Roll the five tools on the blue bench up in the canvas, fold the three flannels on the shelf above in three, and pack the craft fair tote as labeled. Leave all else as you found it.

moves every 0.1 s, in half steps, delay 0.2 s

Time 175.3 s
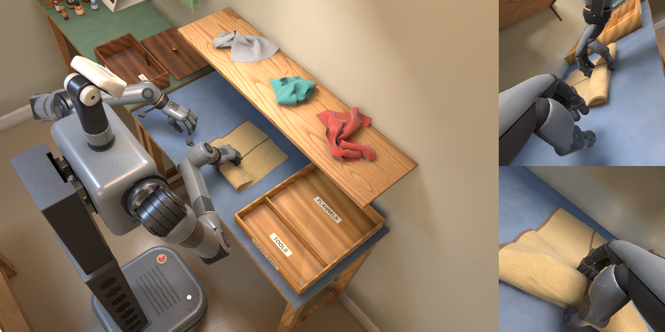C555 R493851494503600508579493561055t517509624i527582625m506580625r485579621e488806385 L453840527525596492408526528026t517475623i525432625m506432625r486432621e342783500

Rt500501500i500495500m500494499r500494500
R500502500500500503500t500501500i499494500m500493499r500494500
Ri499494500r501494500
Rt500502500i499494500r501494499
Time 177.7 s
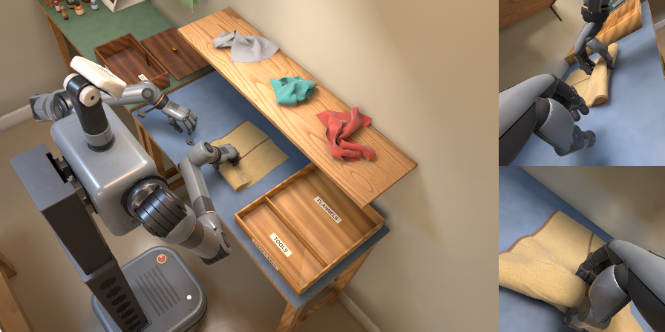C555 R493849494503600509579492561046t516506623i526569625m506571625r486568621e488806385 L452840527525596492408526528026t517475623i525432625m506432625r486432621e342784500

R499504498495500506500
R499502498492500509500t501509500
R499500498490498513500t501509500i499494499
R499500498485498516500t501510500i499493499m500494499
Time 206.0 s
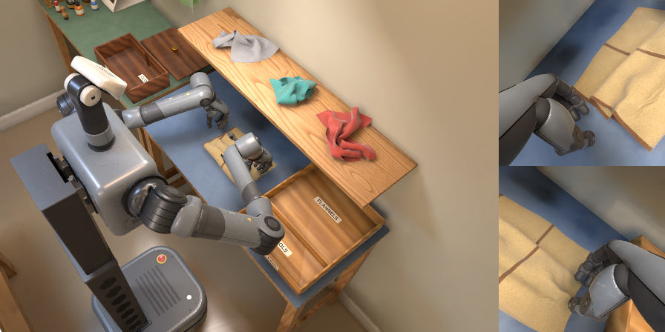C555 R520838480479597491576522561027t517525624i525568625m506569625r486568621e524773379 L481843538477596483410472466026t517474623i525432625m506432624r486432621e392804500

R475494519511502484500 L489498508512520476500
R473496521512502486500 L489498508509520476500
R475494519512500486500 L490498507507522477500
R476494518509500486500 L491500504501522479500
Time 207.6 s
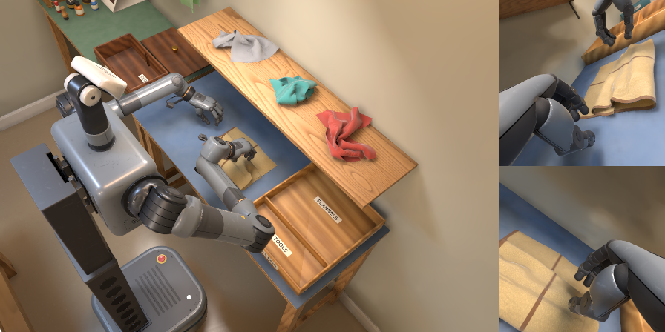C555 R507834490507599512578486561027t517525624i525568625m506569625r486568621e518781385 L479844542534592483411538526026t517474623i525432625m506432624r486432621e375801502

L499502506495522481500
L500504503495522481500
L500504503494522482500
L500502503495520484500
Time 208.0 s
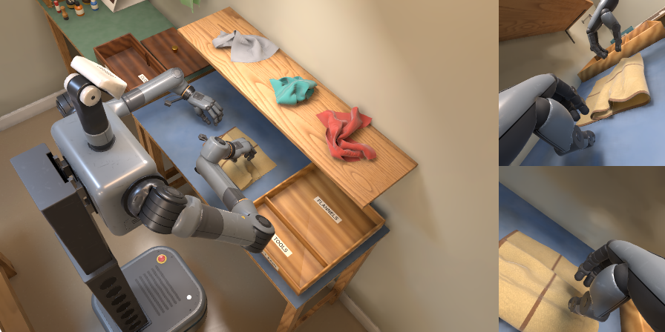C555 R507834490507599512578487561027t517525624i525568625m506569625r486568621e518781385 L479844543545585472425553539026t517474623i525432625m506432624r486432621e383800506

L500502503496518485500
L500502503498512491500
hold
L498500501500502500500
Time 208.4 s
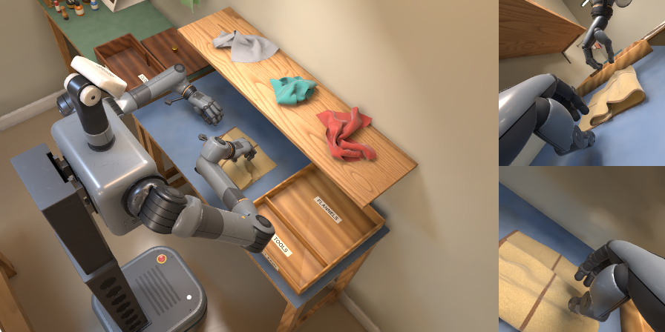C555 R507834490507599512578487561027t517525624i525568625m506569625r486568621e518781385 L479844543550578462438563547026t517474623i525432625m506432624r486432621e391797510

hold
hold
hold
R501500504497500502500t500495500i500505500m500505500r500505500
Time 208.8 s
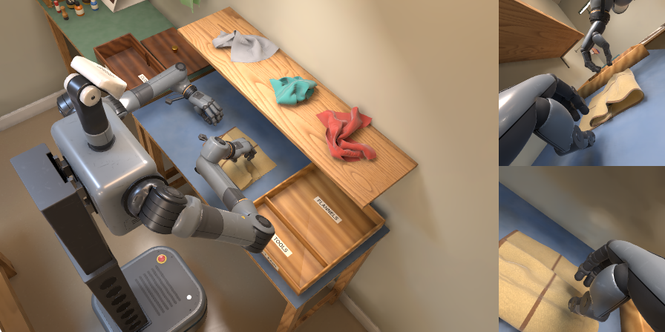C555 R507834490507599512578487561027t517525624i525568625m506569625r486568621e518781385 L479844543550578461439563548026t517474623i525432625m506432624r486432621e391797510

R502502509495500506500t500490500i501511500m500510500r499511500
R501504514492500509500t500485500i501515500m500515500r499516500
R502504519491500512500t500482500i502517500m500517500r498517500
R503504523490500513500t500482500i502517500m500517500r498517500
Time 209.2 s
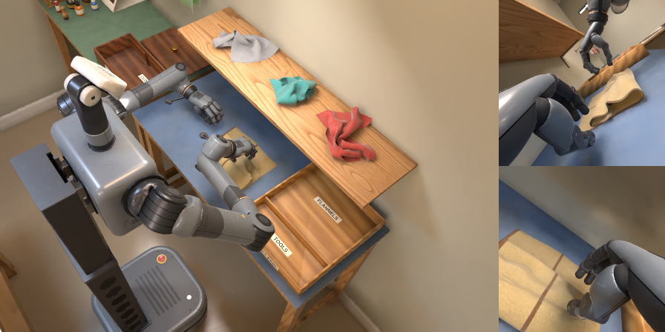C555 R507834491504599510579490561040t517519624i526575625m506575625r485575621e518781386 L479844543550578461439563548026t517474623i525432625m506432624r486432621e391797510

R504506522488500514500
R503506520488498514500
R500504520490498513500
R501504522490500513500
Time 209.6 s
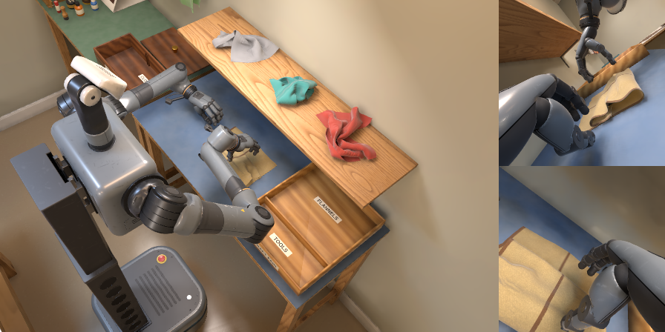C555 R507836495495600501579503562078t516499624i528594625m506594625r483594621e518780392 L479844543550578462439563548026t517474623i525432625m506432624r486432621e391797510

R504504522488500514500
R504506522488500514500e498486534
R501506522488500514500
R501506522488498514500
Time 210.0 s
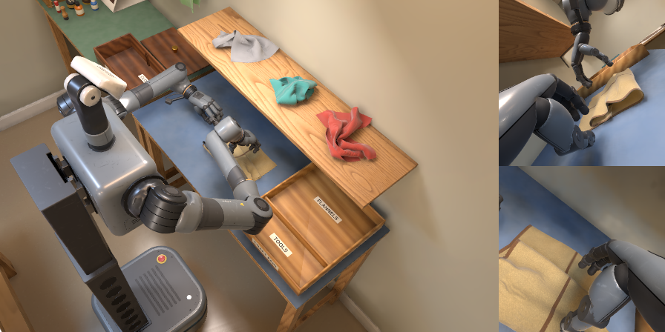C555 R508837500483598492577518561080t516498624i528595625m506595625r483595621e517778400 L479844543550578462439563548026t517474623i525432625m506432624r486432621e391797510

R501504522488498514500
R503504520490500513500
R503508520490500513500
R505510516490500513500
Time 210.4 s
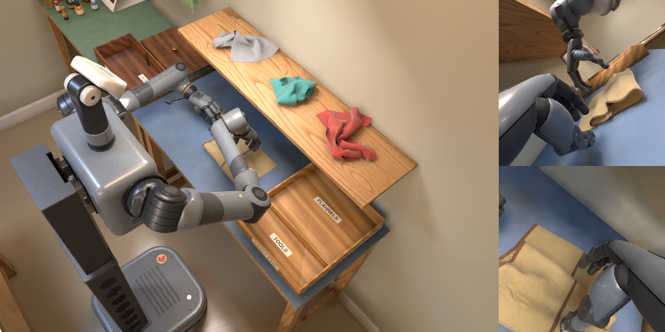C555 R508838505473595483574532560080t516498624i528595625m506595625r483595621e515776407 L479844543550578462439563548026t517474623i525432625m506432624r486432621e391797510

R504512512491500512500
R502514506494500509500
R504514505495500506500
R505516504495500506500
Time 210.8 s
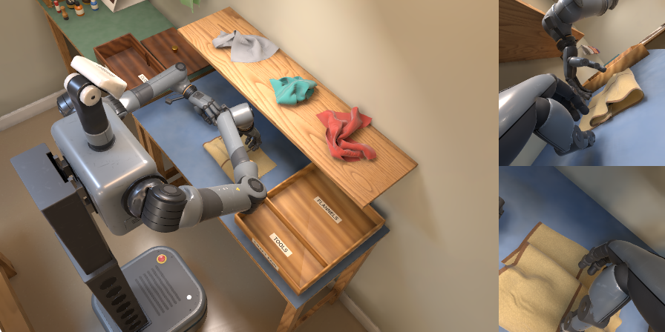C555 R508840507466591477571541557080t516498624i528595625m506595625r483595621e513775412 L479844543550578461439563548026t517474623i525432625m506432624r486432621e391797510

R505516504493500508500
R505516504495498506500
R504512502496500505500
R503508500498500504500
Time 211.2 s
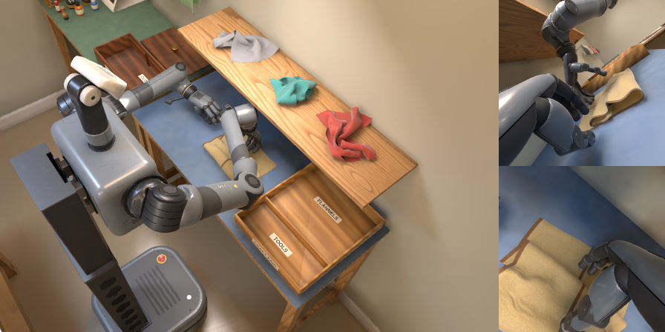C555 R509844508461588473568548555080t516498624i528595625m506595625r483595621e511775416 L479844543550578462439563548026t517474623i525432625m506432624r486432621e391797510

R503504500
hold
hold
hold
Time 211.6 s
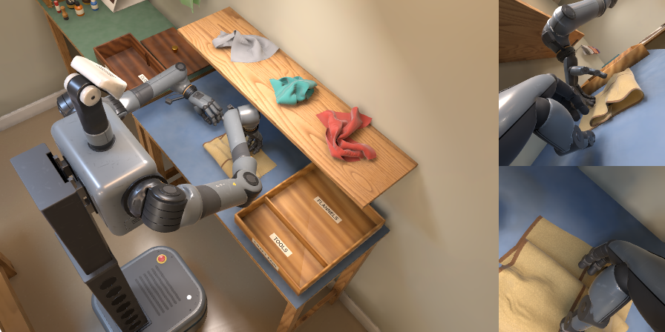C555 R510845508459587472567550555080t516498624i528595625m506595625r483595621e509775418 L479844543550578461439563548026t517474623i525432625m506432624r486432621e391797510

R495500496
R492500493
R490500490
R489500488
R486500488
R484500489
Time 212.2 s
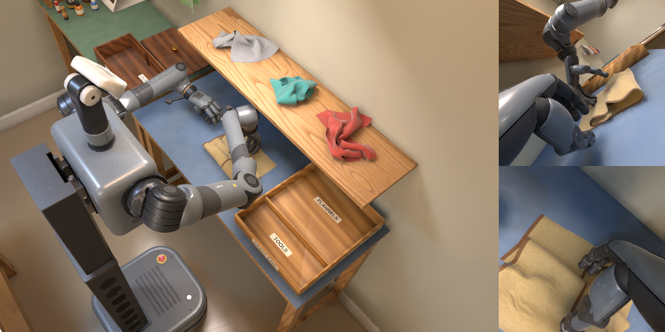C555 R508845507459587472567550555080t516498624i528595625m506595625r483595621e510776416 L479844543550578461439563548026t517474623i525432625m506432624r486432621e391797510

R484500489
R485500486
R485500486e507500490
R485498486
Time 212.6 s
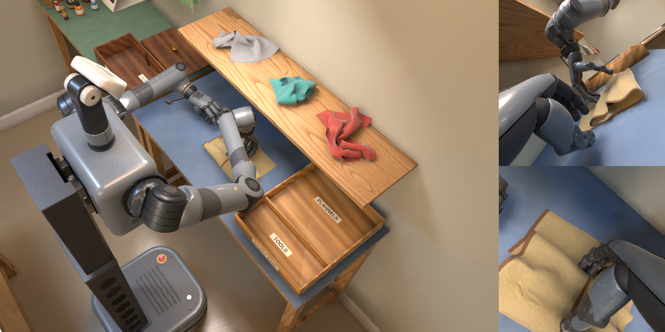C555 R505845505459587472567550555080t516498624i528595625m506595625r483595621e511777414 L479844543550578461439563548026t517474623i525432625m506432624r486432621e391797510

R483498488
R483502488498500501500
R483502488
R483500488
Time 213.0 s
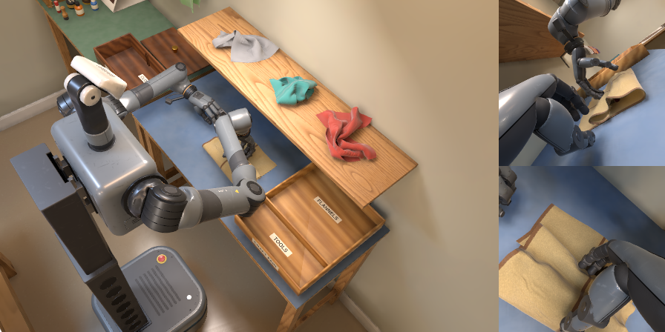C555 R501845502459587472567550555080t516498624i528595625m506595625r483595621e512778411 L479844543550578461439563548026t517474623i525432625m506432624r486432621e391797510

R485500486m500500499
R486500488
R487500490
R490502490
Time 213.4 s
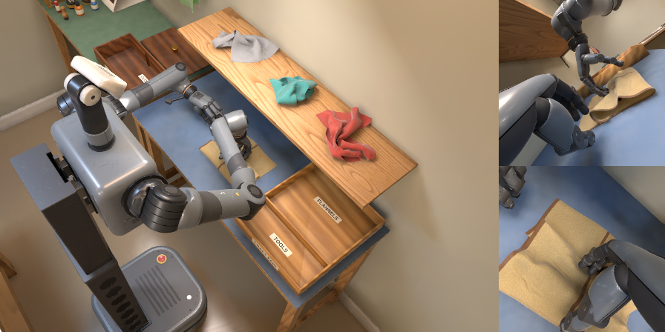C555 R498845499459587471567550555080t516498624i528595625m506595625r483595621e512779409 L479844543550578461439563548026t517474623i525432625m506432624r486432621e391797510

R492502493
R495500496
Rm500500501
hold
